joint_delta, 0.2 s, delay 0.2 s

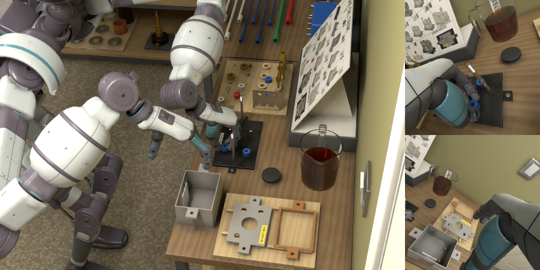R joints 78 77 -18 130 -105 92 -137, 580 -380 1118, 0 0 -100, 100 0 0, 119, tips 21 -14 152, 30 130 154, 6 130 155. L joints 131 12 -108 113 65 -96 132, 635 -104 892, 0 0 -100, -86 -51 0, 12, tips 21 -41 153, 34 -74 155, 9 -74 154. Torso joints 380. Base. Camera 934 -1412 2238, -19 69 -70, 98 20 -7

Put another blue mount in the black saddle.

R500499500500500501500500t500500500 L494496494495494500500488t502486496i498510497m499507497 B500500500
